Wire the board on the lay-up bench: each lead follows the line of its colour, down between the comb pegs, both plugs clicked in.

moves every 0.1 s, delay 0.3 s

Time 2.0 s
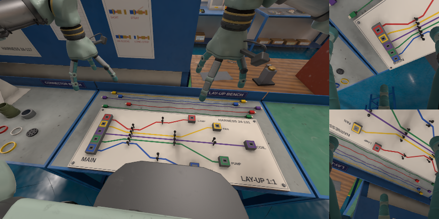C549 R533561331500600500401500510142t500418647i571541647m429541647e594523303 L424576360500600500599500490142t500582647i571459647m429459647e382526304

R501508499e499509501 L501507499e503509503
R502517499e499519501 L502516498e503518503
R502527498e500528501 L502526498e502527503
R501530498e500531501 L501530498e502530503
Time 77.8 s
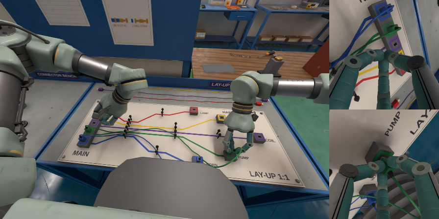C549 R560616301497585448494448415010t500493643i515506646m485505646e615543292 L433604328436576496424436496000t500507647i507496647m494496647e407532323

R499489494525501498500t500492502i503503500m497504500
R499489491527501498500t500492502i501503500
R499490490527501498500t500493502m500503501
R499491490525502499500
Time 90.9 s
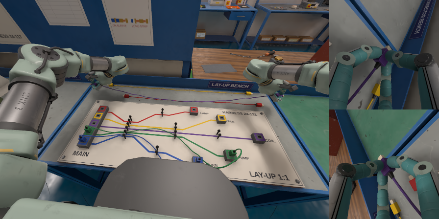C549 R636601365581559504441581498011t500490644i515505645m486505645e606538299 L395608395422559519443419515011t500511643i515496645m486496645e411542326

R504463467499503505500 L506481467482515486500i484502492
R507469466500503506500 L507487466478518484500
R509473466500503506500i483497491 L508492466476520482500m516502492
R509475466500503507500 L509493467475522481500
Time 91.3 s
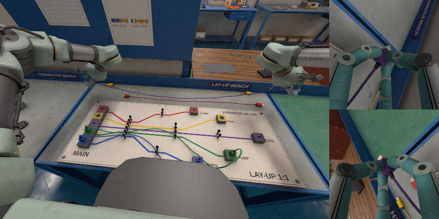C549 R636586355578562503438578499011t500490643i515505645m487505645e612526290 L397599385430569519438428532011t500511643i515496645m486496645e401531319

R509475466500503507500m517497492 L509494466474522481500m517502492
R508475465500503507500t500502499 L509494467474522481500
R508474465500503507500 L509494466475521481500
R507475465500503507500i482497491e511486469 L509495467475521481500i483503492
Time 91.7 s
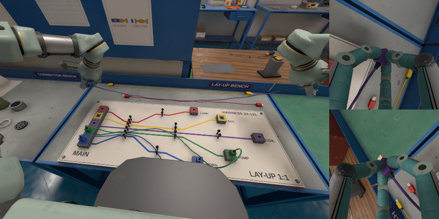C549 R638577345574568500432574501011t500490643i515505645m486505645e619521279 L400597374450586512437455564011t500511643i515495645m486496645e390526312

R506475466500503507500 L509496467475521481500
R505476467500503507500 L509499467474522481500
R504478469500503507500 L509502467475522481500t500498500
R502480470500503506500m517497491 L509506467475522481500e498512504
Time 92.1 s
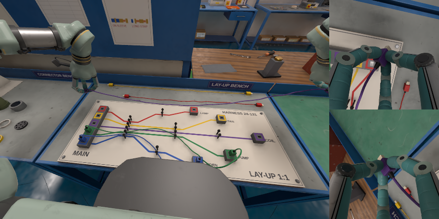C549 R641570334568573498427568503011t500490643i515505645m486505645e623516268 L404596363470595495450489586011t500511643i515495645m486496645e385525307

R502482471500502506500 L510511467475522482500e500515506
R501482472500502505500 L510515468474522482500e504518510
R501483472500502506500 L510517468475522481500
R500484473499502505500 L510518469475521482500e508520513
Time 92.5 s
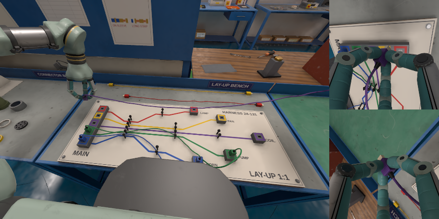C549 R642563324562578497422562506011t500490643i515505645m486505645e626514258 L408598352487595472474523594011t500510643i515495645m486496645e383528306

R498487477499502505500t500501500m518497491 L509521472479518484500e507523513
R496489482500502503500 L507524478483514488500m518502491
R495493489500502502500e502502497 L504524486490508492500
R494496495500501501500e502504502 L501521493495504496500t500499499
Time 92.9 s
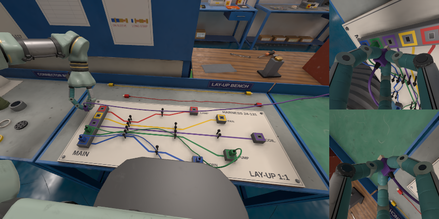C548 R642558315557582495418557507011t500490643i515505645m486505645e628512250 L411603341495586449503551586011t500510643i515495645m486496645e384534310

R495498498 L500513497
hold
hold
L499500499
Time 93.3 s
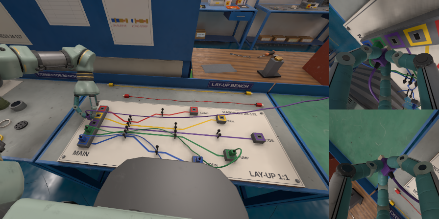C549 R640557313555583495417556508011t500490644i515505645m487505645e629513249 L412611338497581441513558580011t500511643i515495645m486496645e385539312

hold
hold
hold
Li482503491
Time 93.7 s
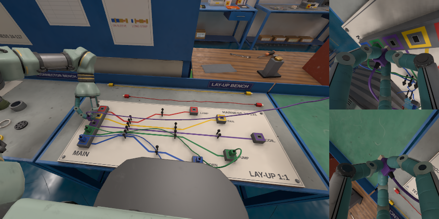C548 R640557313555583494417556508011t500490644i515505645m487505645e629513249 L412611338497581442513558580011t500511643i515495645m486496645e385540312

R501499499 L500499500t500499500
Rt500501500i481497491
hold
hold
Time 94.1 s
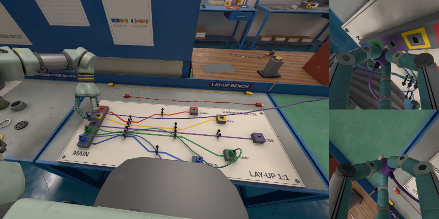C549 R640557313555583494417556508011t500490644i515505645m487505645e629513249 L412612338497581442513558580011t500511643i515495645m486496645e385540312

hold
Ri481497490
R498498499t500504498i477495487m522495488 L499500499502499500500t500496498i479504488m522504488
R496498499t500505497i476494486m523494487 L499503500504498500500t500495497i478505487m523505487
R493498500 L499505500505498500500
R490498500t500504498m523494486 L500506499504498500500t500496498
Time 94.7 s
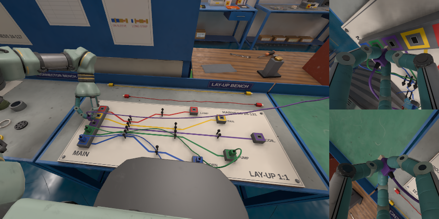C549 R640557313555583494417556508011t500490644i515506645m487505645e629513249 L412612338497581442513558580011t500511643i515495645m486496645e385540312

R489498500 L501506498i478505487
R488498500 L501505496
R489499499 L501506496
R491499499t500503498 L501505497i477505487m523505486
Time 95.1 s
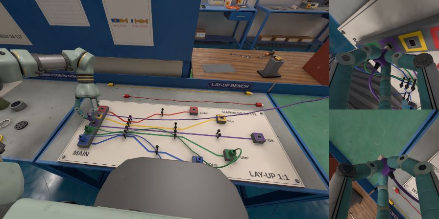C548 R638557313555583494417556508010t500491643i515505645m487505645e628513250 L412613338498584445511554583010t500510643i514495644m486496645e383541311

R494499499i476494485 L500506498
R496498499 L499507499t500494496i482508489m520508488
Rt500503499i476495486 L499507499i482508490
Rm523495487
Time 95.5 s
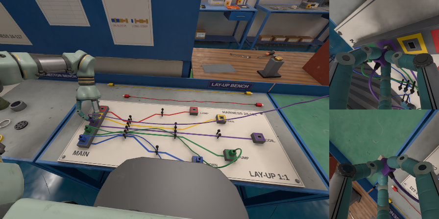C549 R635557314555583494417556508010t500491643i515505645m487505645e628512251 L413615338499584446511554583010t500509642i514495644m486496645e383542311

L499503499t500495498
L499501499
L499500499
Li481508489
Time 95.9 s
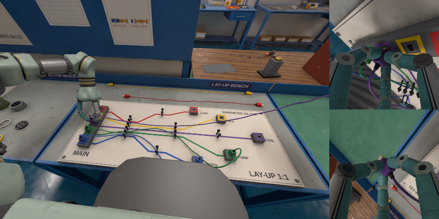C548 R634557314555583494417556508010t500491643i515505644m487505645e627512252 L413617338499584446511554583009t500508641i514495644m486496645e383543311

Lt500495497m520507488
Li481507489
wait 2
Rt500502499
L499500499t500498499i490504495m511503495
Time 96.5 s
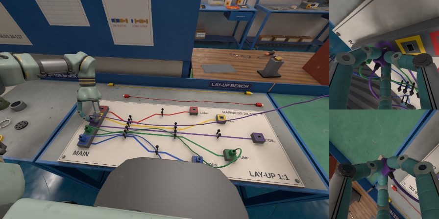C548 R634557314555583494417556508010t500490644i515505644m487505645e628512251 L413617338498584446511554583010t500509642i515495644m486496645e383543311

Lt500500501i499500500m501500500
L499499500502500500500t500501500i501499500m499499500
L499497500506500500500t500502500i501499500m499499500
L499494499512500500500
L499491497518500500500
L499489495524499499500
L499488493527499499500
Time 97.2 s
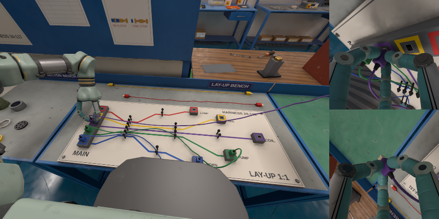C549 R634557314555583494417556508010t500490644i515505644m487505645e628512251 L413616338498587450511550586014t500511642i516494645m483495646e381542309

L499488492528499499500m501500499
R500499499 L499489491527499499500
Rm524496486 L500491492523499499500m502501499
L500493494517500499500i499501500
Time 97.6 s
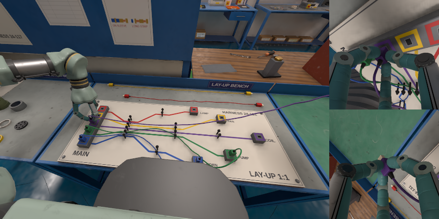C548 R634557314555583494417556508010t500490644i515505644m487505645e628512251 L413613337499597476510524597015t500511642i516494645m483495645e370542297

L500495496511500500500
Rt500501500 Lt500501500i499500500m500499500
L500498498502500500500t500503502i501499501m499497501
Lt500506503i502497501m498495501
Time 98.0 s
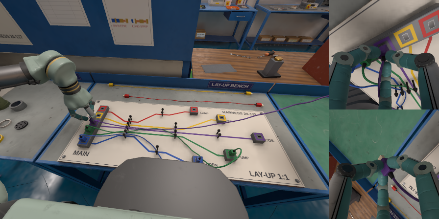C548 R634557314555583494417556508010t500490644i515505644m487505645e628512252 L413611336500600498510502599013t500511642i515494645m485496645e363543288

Lt500507503i502496501m497494501
Li502497501m497494502
L500499499t500504502i501498501
Lt500502501
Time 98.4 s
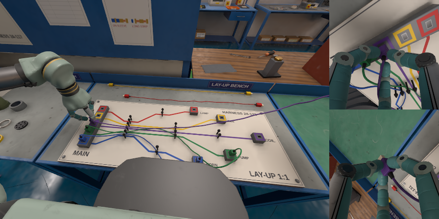C548 R634557314555583494417556508011t500490644i515505644m487505645e628512252 L413611336500600500510500600021t500517645i517491646m483491646e363544287

Lt500496501i496501501m503502501
L501499498t500495500i496502500m504503500
L502498497t500495500i495502500m505504500
Lt500495500i495503500m506504499
